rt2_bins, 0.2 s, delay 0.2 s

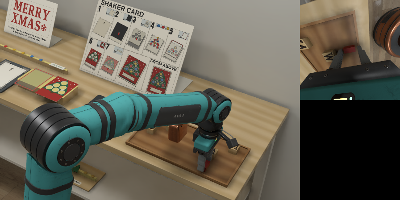R 683 -129 835, 0 0 -100, -99 -11 0, 45. Camera -375 -634 1923, 66 46 -59, 59 -81 4

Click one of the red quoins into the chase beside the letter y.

0 128 128 131 128 128 128 200
